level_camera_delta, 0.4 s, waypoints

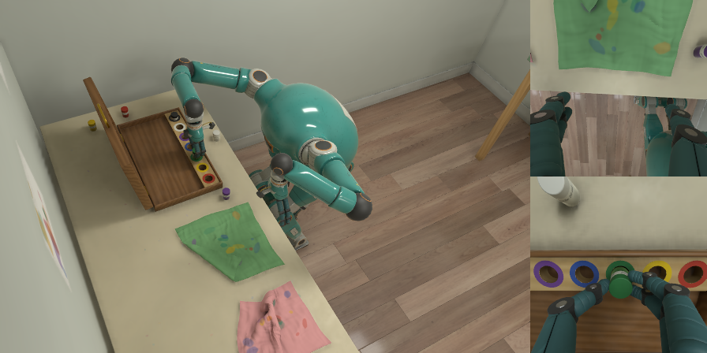R -170 1490 1316, 0 100 1, 51 1 -86, 23, tips 0 -19 145, 12 21 146, -12 20 147. L 143 1412 999, 0 100 0, -47 0 88, 126, tips 0 75 145, 12 -74 147, -12 -74 147. Base. Camera 1554, 6 78 62, 100 -8 0

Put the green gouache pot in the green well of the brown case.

R501520500500500500485t500509497i500494498m500492498 L500500500 B500500500
